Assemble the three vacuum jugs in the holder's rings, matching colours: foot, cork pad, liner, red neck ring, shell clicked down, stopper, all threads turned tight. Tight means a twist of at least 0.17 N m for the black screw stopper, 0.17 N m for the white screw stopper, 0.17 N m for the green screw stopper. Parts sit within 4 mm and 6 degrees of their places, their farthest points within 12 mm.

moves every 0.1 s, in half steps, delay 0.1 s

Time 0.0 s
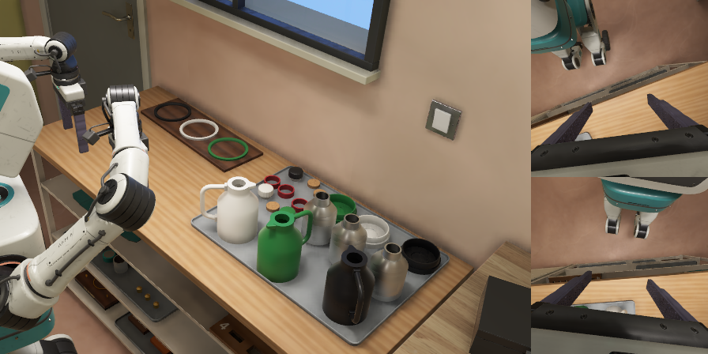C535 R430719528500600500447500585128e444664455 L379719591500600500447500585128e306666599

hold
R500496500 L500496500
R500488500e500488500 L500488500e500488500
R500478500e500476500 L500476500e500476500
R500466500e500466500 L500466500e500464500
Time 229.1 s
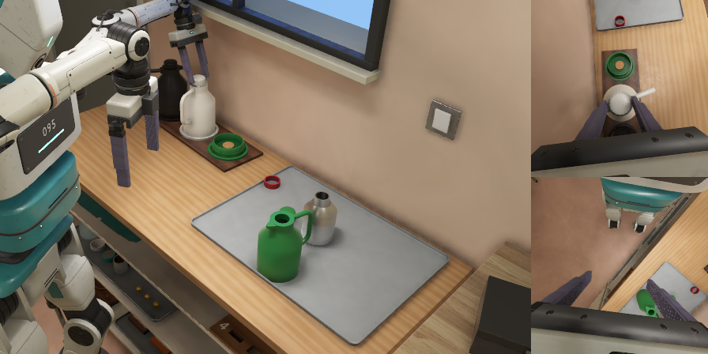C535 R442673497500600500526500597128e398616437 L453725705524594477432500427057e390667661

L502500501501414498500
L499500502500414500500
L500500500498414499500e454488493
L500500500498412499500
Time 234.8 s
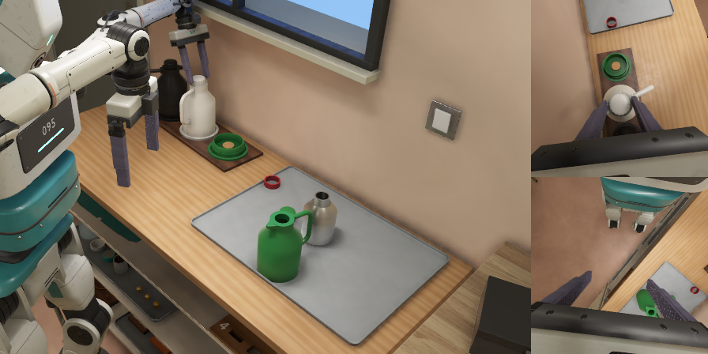C535 R442673497500600500526500597128e398616437 L453725705522594475425500434057e396667660

L499500502500458500500
L499500502500434500500e420502507
L500500500500418500500
L500500500500410500500
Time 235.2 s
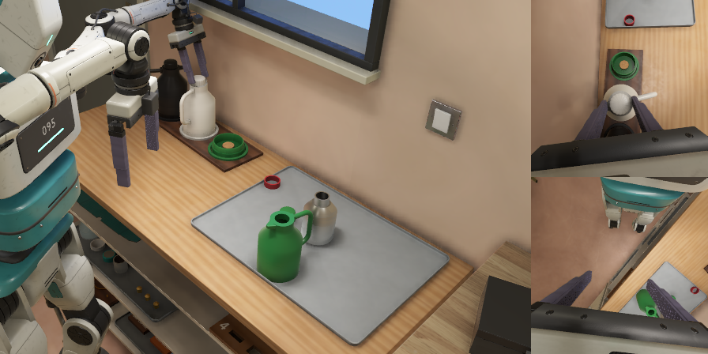C535 R442673497500600500526500597128e398616437 L453725706528594483448500415057e384667662

L499500502498410499500
L501500503499410497500e454484493
L499500502500408500500
L500500500500408500500
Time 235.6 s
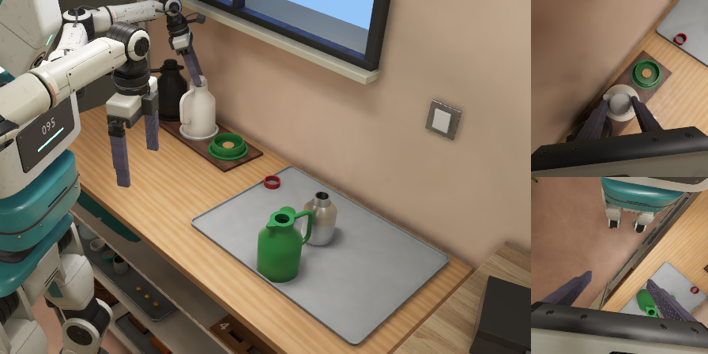C535 R442673497500600500526500597128e398616437 L453725706533594501504500400057e370664660

L500500500498410499500e501478496
L499500502499410497500
L499500502500408500500e528490503
L497498501500408500500
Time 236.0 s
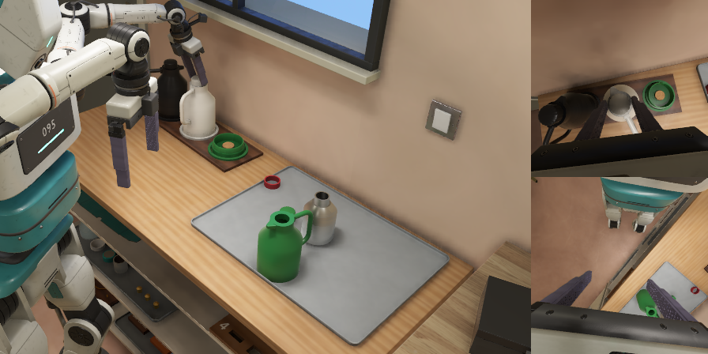C535 R442674497500600500526500597128e398617437 L453725706523594524572500430057e369659660

L498500499500412500500
L498502499500426500500
L500502500501444498481
L500500500500468500500
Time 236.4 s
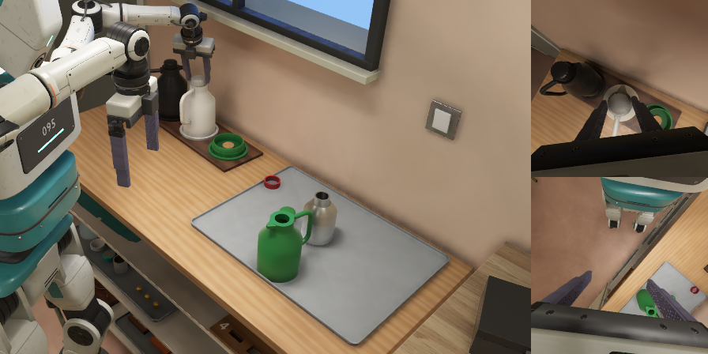C535 R442673497500600500526500597128e398616437 L453725706504594533599500486057e379658661

hold
hold
hold
hold
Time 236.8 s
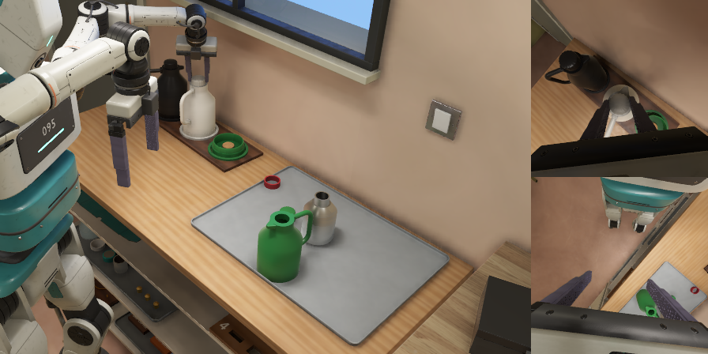C535 R442673497500600500526500597128e398616437 L453725706499594533600500501046e382658661

L500500500500504500490
L500502500500522500490e479504499
L500504500500542500490
L502504501500564500500
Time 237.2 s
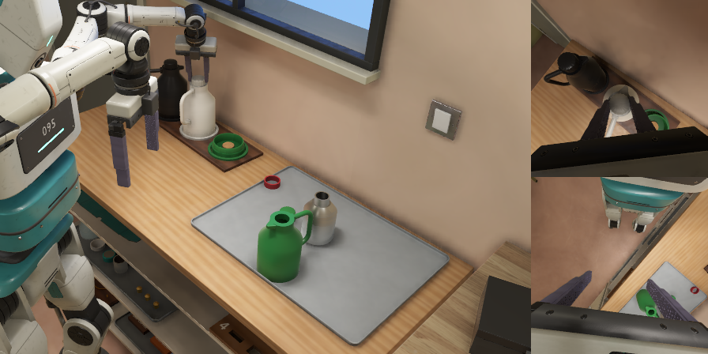C535 R442673497500600500526500597128e398616437 L453725706501594533600500497044e380659661

L502504501500582500500
L502504501500590500500e453508495
L502506501500590500500
L502508501500590500500
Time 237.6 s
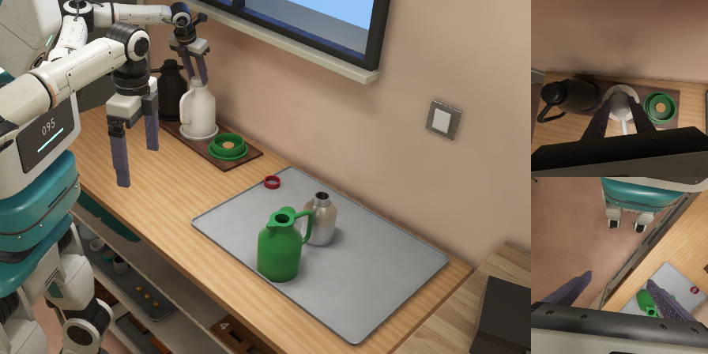C535 R442673497500600501526500597128e398616437 L453725706517594529585500448044e370659660

L501512498500590500500
L503520499500590500500e507530504
L503526499499590502500e527538509
L500530500499592502500
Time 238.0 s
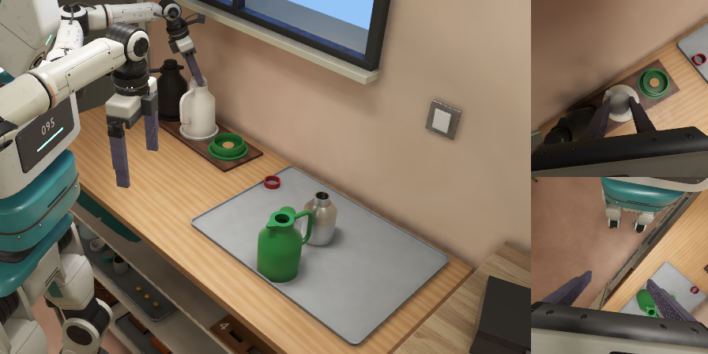C535 R442673497500600501526499597128e398616437 L453725706532594512534500406044e368663660

L500532500499590504500
L500532500501574504500
L501532498501558504500
L500532500501538504500
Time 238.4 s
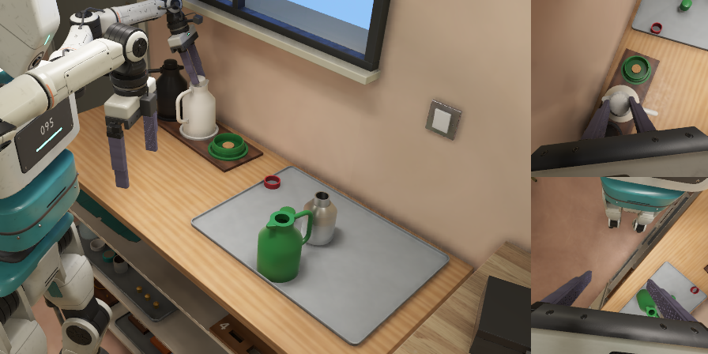C535 R442673496500600501526499597128e398616436 L453726705534594491472500404044e378667661

hold
hold
hold
L499516502
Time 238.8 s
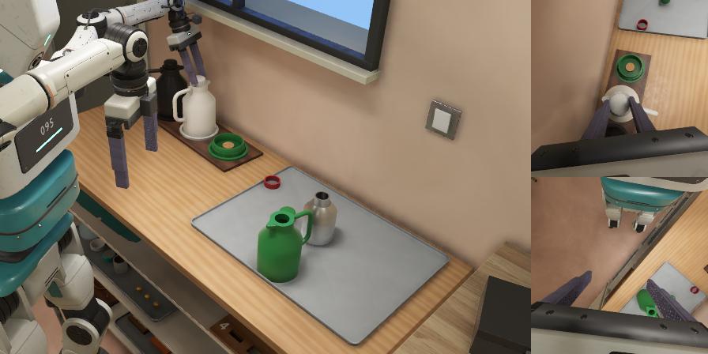C535 R442673496500600501526499597128e398616436 L453726705532593485455501411044e381667662

L499502502500508506517
L499500502
L499500497
L497500497501502503500
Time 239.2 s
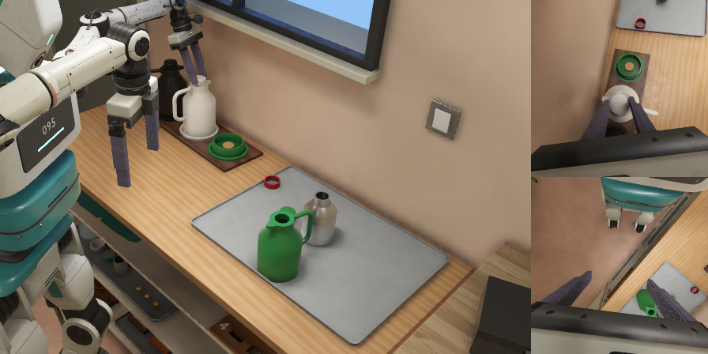C535 R442673497500600500526500597128e398616437 L454725706530594484453500412044e382667662

hold
L500500500
hold
L500500500500494500500
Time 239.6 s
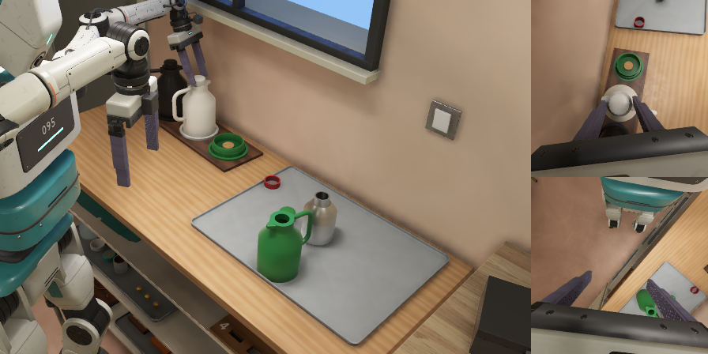C535 R442673497500600500526500597128e398616437 L453725705530594484452500412061e382666662

L500500500500488500500
L500500500500486500500
L500500500500488500500
hold
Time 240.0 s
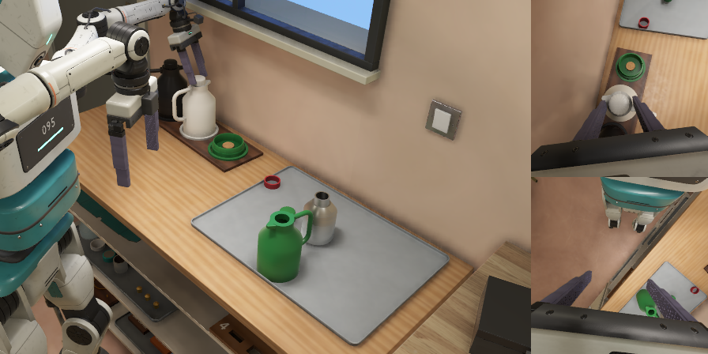C535 R442673497500600500526500597128e398616437 L453725705530594486458500409061e380666662

L500500500500498500500
hold
hold
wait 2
L500488500
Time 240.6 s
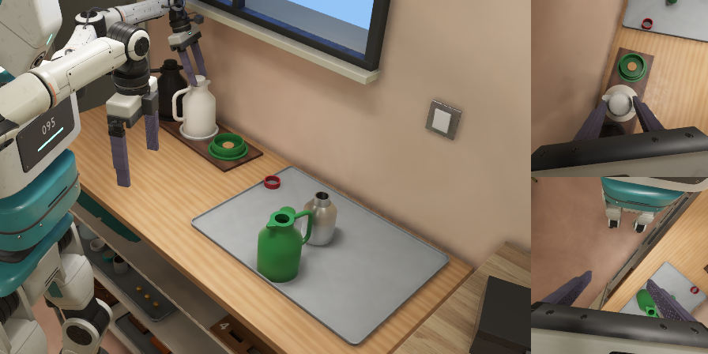C535 R442673497500600500526500597128e398616436 L453725705531594487461500408061e379666661

L500472500e506502502
L503458497
L510454489
L524466466500498500500
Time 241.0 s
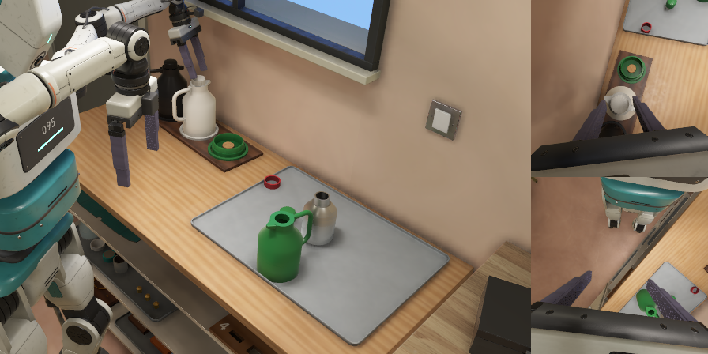C535 R442673497500600500526500597128e398616436 L454718705531594487461500408061e380666662

L539484446
L548496432500498500500
L555502426500498500500
L559506419500496500500
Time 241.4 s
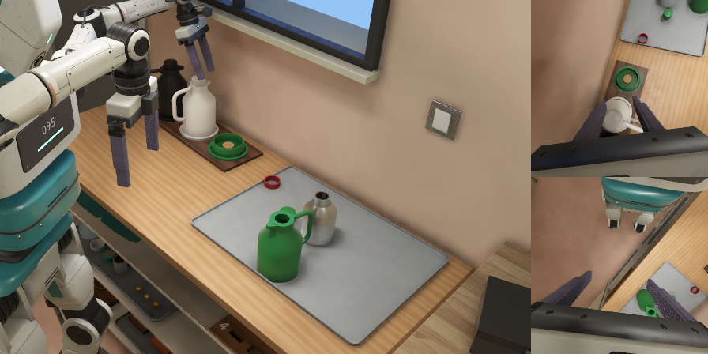C535 R442673497500600500526500597128e398616437 L462715693531594488463501407061e379665661

L563508414e516508501
L565508412498498499500
L565508412498498499500
L564508412498496499500
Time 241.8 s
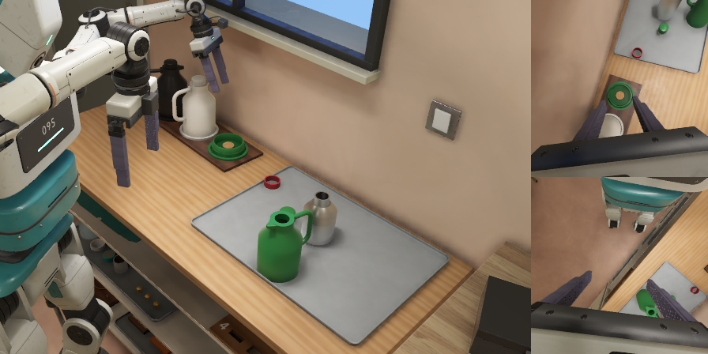C535 R442673497500600500526500597128e398616437 L474716676531594489464501407061e382665662

L564508412
L565508412500498500500
L565510412500498500500
L564510412498496499500
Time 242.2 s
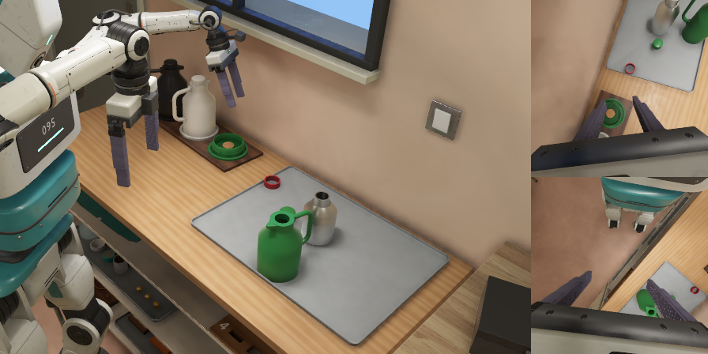C535 R442673497500600500526500597128e398616437 L489719654531595489467500406061e393666661

L563508414
L563508414501498498500
L565508412501496498500
L565508412
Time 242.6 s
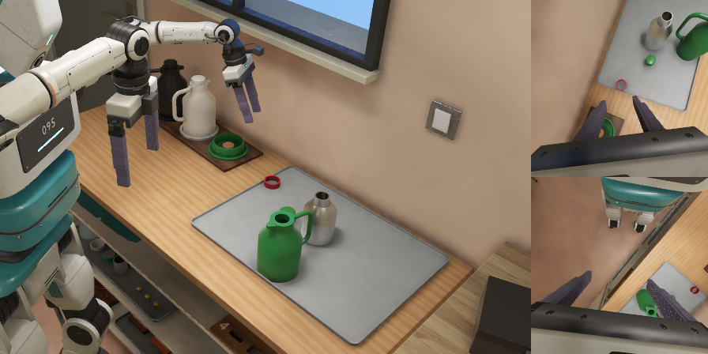C535 R442673497500600500526500597128e398616437 L503721635531594490469500405061e407668658

L565508414500498500500
L563508414500498500500
L564508412501496498500
L565508412501496498500
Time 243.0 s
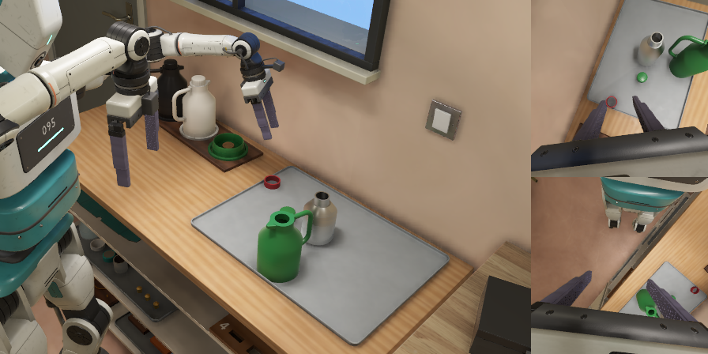C535 R442673497500600500526500597128e398616437 L515722618531595490471500404061e424672649

L565508412e570504441
L563508414500498500500e569500434
L563506414501496498500e567502428
L564508412499496497500e565500421
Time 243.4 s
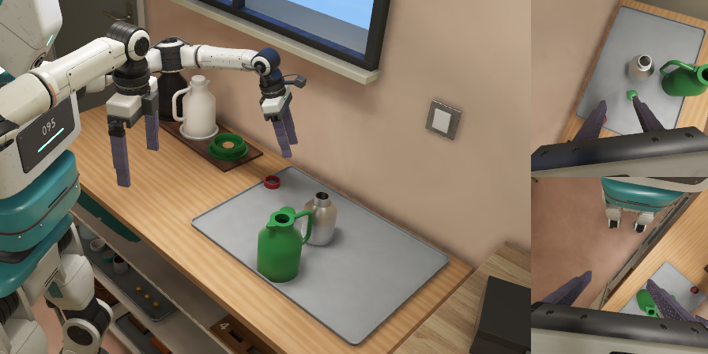C535 R442673497500600500526500597128e398616437 L528724598531595491473500404061e440673635

L564510412499496497500
L565508414
L562508417501498498500
L551512431
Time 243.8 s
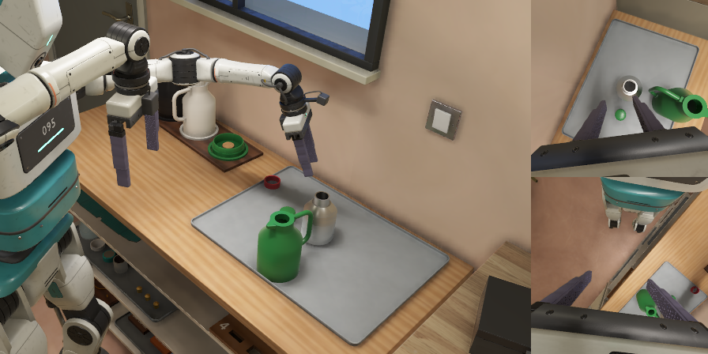C535 R442673497500600500526500597128e398616437 L543726576532594492476499403061e453673616

L539516448501498498500
L522520472
L510524491
L504518501
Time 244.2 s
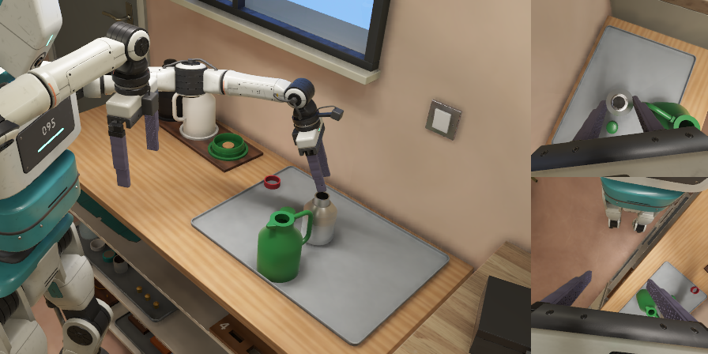C535 R442673497500600500526500597128e398616437 L550729567532594492477500403061e458673599

hold
hold
hold
Re497510503 L499514502
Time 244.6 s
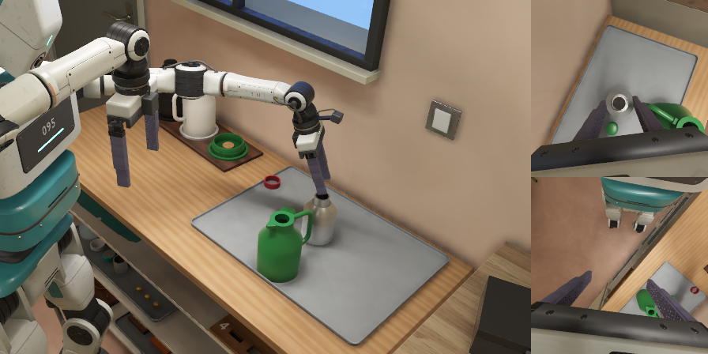C535 R442673497500600500526500597128e398616437 L550732567533594492477500403061e458674598

L501530504
L501544504
L501546503
L499542502
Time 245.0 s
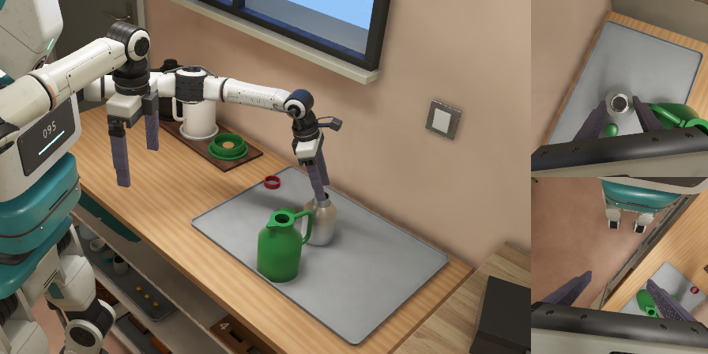C535 R442673497500600500526500597128e398617437 L550739567532594492477500403061e458677599

L500530500
L500516500
hold
L500500500
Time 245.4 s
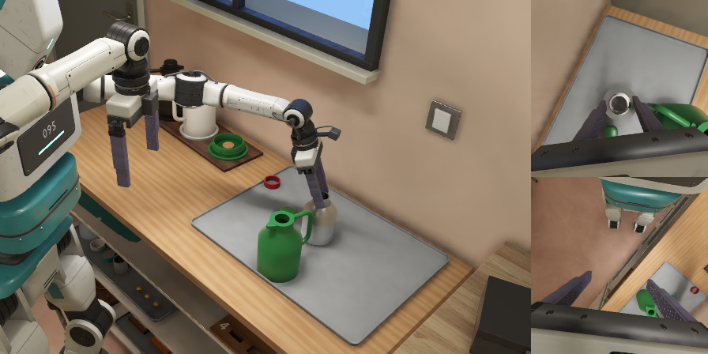C535 R442673497500600500526500597128e398617437 L550744567533594492477500403061e458680598

L500498500500500500476
hold
L500500500
hold
hold
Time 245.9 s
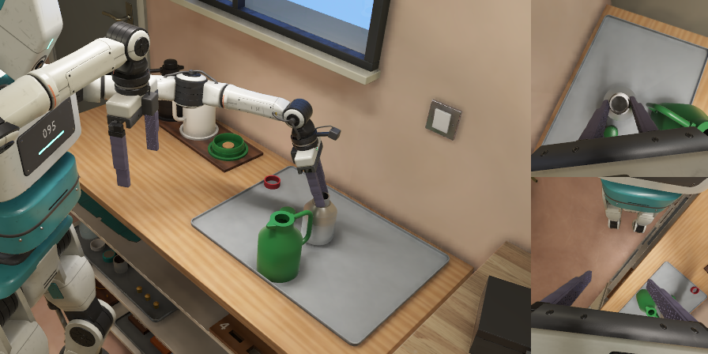C535 R442673497500600500526500597128e398617437 L550744567533594492477500403049e458680599

hold
hold
L500500500500500500494
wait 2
L500488500500500500490
L500472500
L496448505
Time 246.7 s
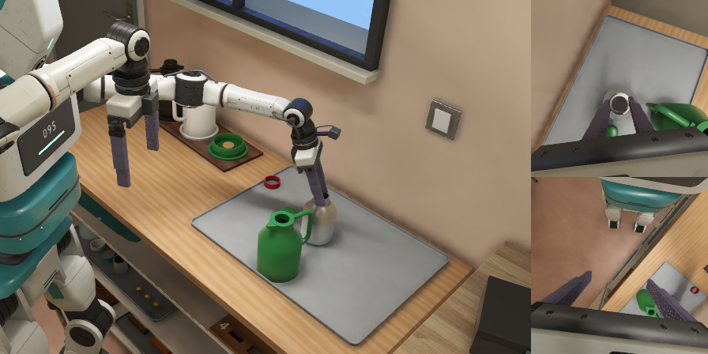C535 R442673497500600500526500597128e398617437 L550744567532594492477500403042e458680599

L489434515
L475440536
L462456555
L452472568
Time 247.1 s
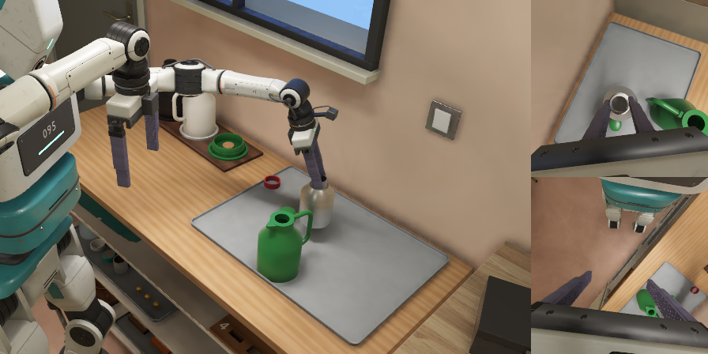C535 R442673497500600501526500597128e398617437 L547731573533594493477500403042e457676605

L446484573
L442492579
L440492585
L439492587
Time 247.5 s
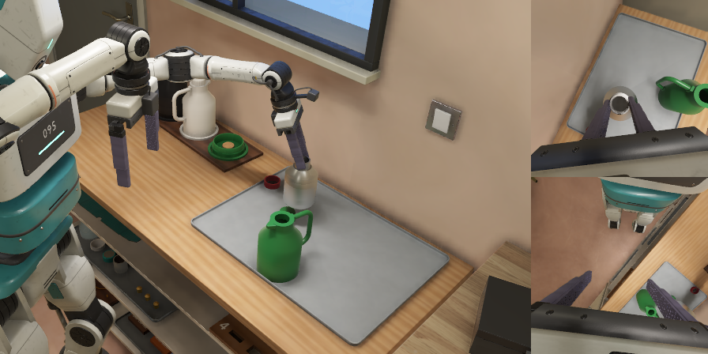C535 R442673497500600501526500597128e398617437 L535728590533594492477500403042e448676625

L437494586
L437494586
L437492586
L439492587
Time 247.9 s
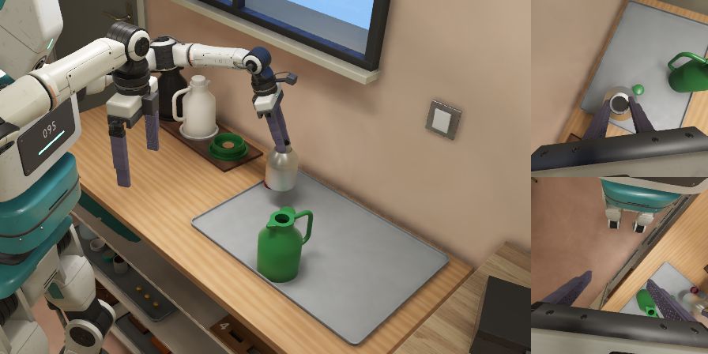C535 R442673497500600501526500597128e398617437 L524727607533594492477500403042e434675642

L439494587
L438494585
L438492585
L437492586
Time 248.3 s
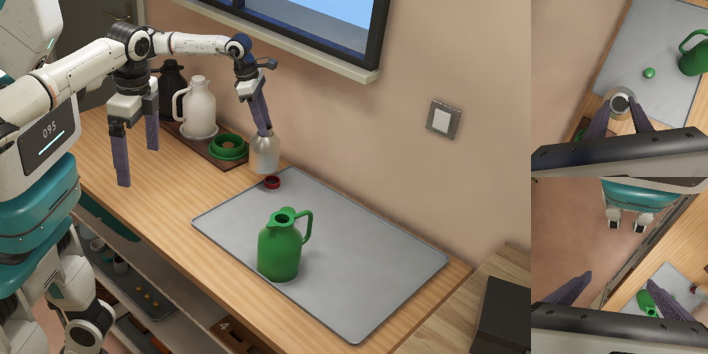C535 R442673497500600501526500597128e398617437 L511725626533594492477500403042e418673653

L439492587
L439492587
L437494586
L437492586501498503500
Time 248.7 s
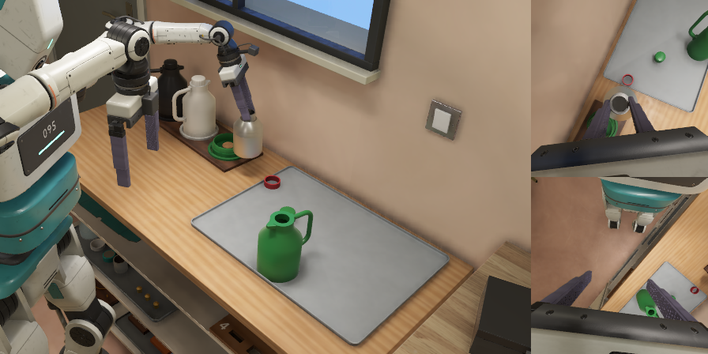C535 R442673497500600500526500597128e398617437 L496724647533594492477500403042e401669659

L439492587
L440494585e446494505
L441494581e451496502
L452498566e466498501
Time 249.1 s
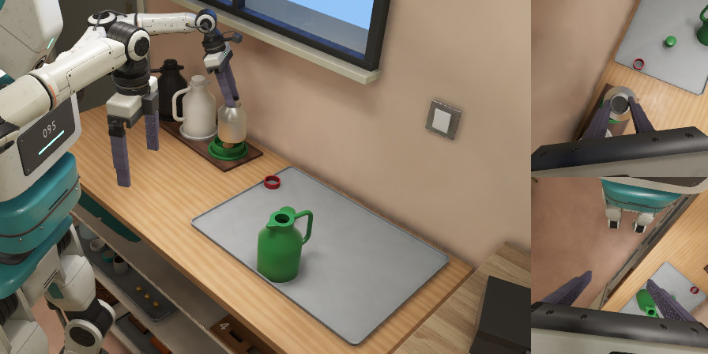C535 R442673497500600500526500597128e398617437 L483723666532594492478500403042e389666661

L464506549
L481516525
L492522510
L499514502
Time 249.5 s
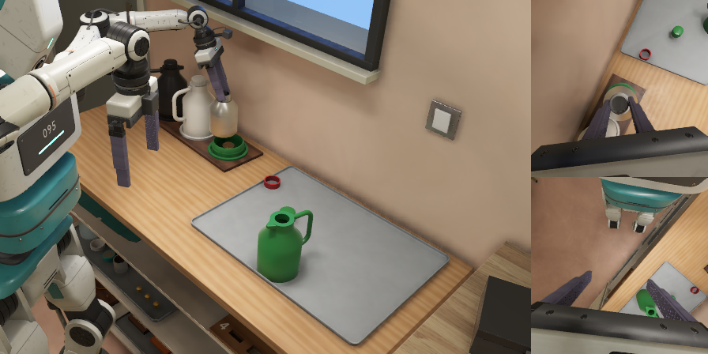C535 R442673497500600500526500597128e398617437 L477724675532594493478500403042e383666661

hold
hold
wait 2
L511504498
L525512496
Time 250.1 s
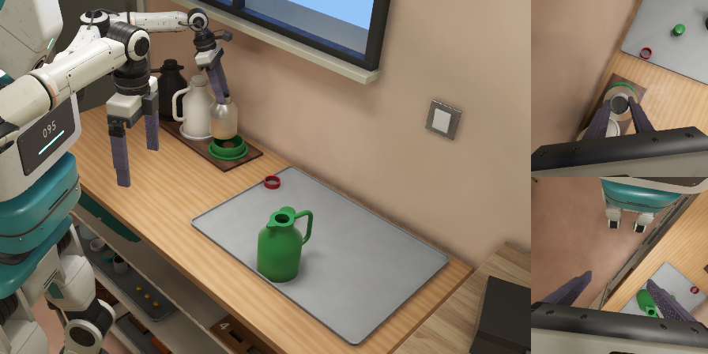C535 R442673497500600500526500597128e398617437 L477726676532594493478500403042e383666661

L523524495
L513534498
L504532499
L500526500
